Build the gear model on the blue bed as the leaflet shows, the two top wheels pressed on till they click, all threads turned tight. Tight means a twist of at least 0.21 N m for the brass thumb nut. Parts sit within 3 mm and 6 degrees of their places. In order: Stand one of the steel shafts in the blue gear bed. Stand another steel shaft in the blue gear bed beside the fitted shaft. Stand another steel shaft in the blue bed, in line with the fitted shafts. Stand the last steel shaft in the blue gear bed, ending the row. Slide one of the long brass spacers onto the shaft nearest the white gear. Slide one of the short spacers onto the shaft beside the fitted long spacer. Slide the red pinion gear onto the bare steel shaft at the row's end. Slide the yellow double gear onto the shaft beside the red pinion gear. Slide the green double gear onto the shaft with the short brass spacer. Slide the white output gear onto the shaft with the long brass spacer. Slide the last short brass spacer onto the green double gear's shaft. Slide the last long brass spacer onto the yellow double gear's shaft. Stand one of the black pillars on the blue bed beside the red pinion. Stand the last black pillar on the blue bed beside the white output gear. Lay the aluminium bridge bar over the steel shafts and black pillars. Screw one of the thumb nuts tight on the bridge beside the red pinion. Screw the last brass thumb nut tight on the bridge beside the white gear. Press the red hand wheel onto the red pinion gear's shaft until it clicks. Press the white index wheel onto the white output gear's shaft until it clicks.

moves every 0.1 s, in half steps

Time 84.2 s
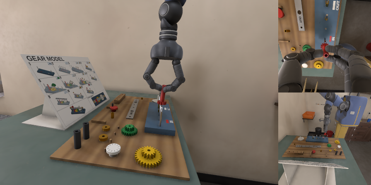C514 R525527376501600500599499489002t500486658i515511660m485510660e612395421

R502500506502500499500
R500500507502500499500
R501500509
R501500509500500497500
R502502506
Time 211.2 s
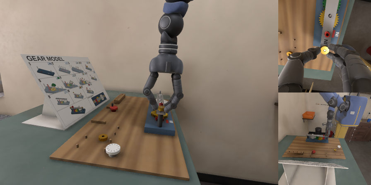C514 R524539367500600500599500488018t500477677i515518678m485517678e599390417

R502498499500598500500t500508497m500495498
R503498498501598502500e504514509
R503496498501598502500
R503496498500598500500
R503496498498598501500
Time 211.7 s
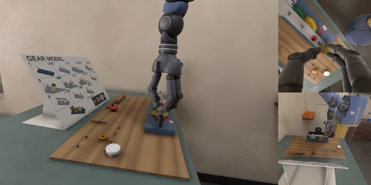C514 R524539367500600501552501414017t500477677i515518678m485516678e599393419

R503496498498596501500
R503496498498596501500e505512507
R502496496500598500500
R504496495500598500500
R504496495500598500500
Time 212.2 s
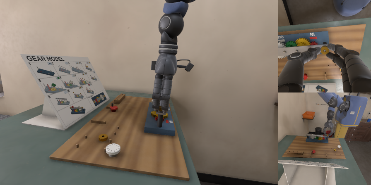C514 R524539367500600501465500406017t500477677i515518678m485516678e600396420

R502496496498598501500
R502496496498598501500
R502496496498598501500
R501496494500598500500
R501496494500596500500
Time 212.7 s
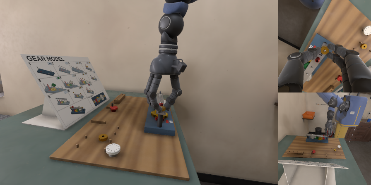C514 R524539367500600501405500470017t500477677i515518678m485516678e601399422

R501496494498596501500
R501496494498590501500e509514509
R502496496498568501500
R501494494500538500500t500505499i500498499m500497500
R499496496500502500500t500501500i500499500m500499500
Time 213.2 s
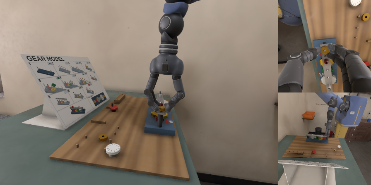C514 R524539367500600500404500528018t500477677i515518678m485517678e601401423

R499496496500468500500t500499500i500501500m500501500
R499496496500434500500t500497500i500502500m500502500
R502496496501410502500t500497500i500504500m500504500
R502496499501402502500
R502498499502402499500t500499499m500502499
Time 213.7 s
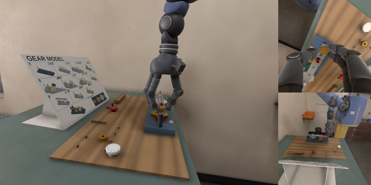C514 R524539367499600500408499460025t500473677i515522678m485521678e602400423

R500498497502402499500t500501500i500502500m500503500
R500496497502402499500i500502500m500503500e497490495
R503496498500402500500t500501500
R503496498500404500500
R502498499500404500500
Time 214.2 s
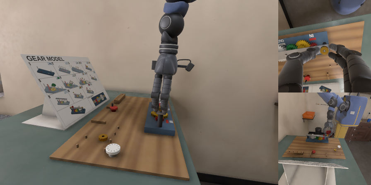C514 R524539367500600500474500403027t500474677i515524678m485524678e601397421

R500498497502402499500e495488493
R500498497502402499500
R500496497502402499500
R503496498500402500500
R503496498500404500500
